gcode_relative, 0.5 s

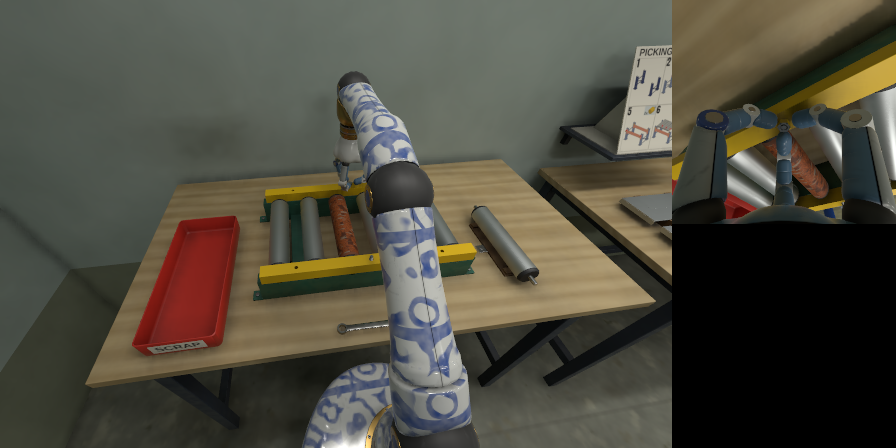R 637 11 99, -1 0 -100, -87 -49 0, 20, tips 0 -17 132, 16 9 133, -15 9 133. Base. Camera 21 139 556, 71 -10 -70, -14 -99 0

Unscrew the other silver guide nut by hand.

G91 G1 X-0.7 Y0.3 Z0.0 A0.0 B0.0 C7.1 S0.0
M100 (thumb) 0.0 0.5 0.3
M100 (index) -5.8 -3.0 0.1
M100 (middle) 2.3 -0.5 0.4
